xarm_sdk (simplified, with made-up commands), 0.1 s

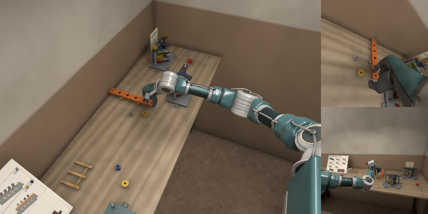R 681 -392 85, 1 -1 -100, 92 -39 1, 16, tips 15 25 124, 15 67 124, 6 43 74, -10 40 66, -21 39 59. Base. Camera 318 313 924, 27 -62 -74, -92 -40 0
arm.set_servo_cartesian([680.7, -392.0, 84.7, 179.5, 0.4, 66.9])
arm.set_gripper_position(139)
arm.move_thumb(15.0, 24.6, 123.7)
arm.move_index(15.5, 67.1, 124.4)
arm.move_middle(5.7, 43.4, 73.8)
arm.move_ring(-9.7, 40.5, 65.6)
arm.move_little(-20.9, 38.9, 59.3)
base.move(0.0, 0.0, 0.0)

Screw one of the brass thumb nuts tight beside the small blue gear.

arm.set_servo_cartesian([685.4, -382.9, 62.6, 179.2, 0.0, 70.4])
arm.set_gripper_position(188)
arm.move_thumb(15.0, 21.6, 124.7)
arm.move_index(14.7, 72.0, 125.2)
arm.move_middle(5.3, 43.5, 74.3)
arm.move_ring(-9.8, 40.0, 65.9)
arm.move_little(-20.6, 38.9, 59.3)
base.move(0.1, 0.0, 0.0)
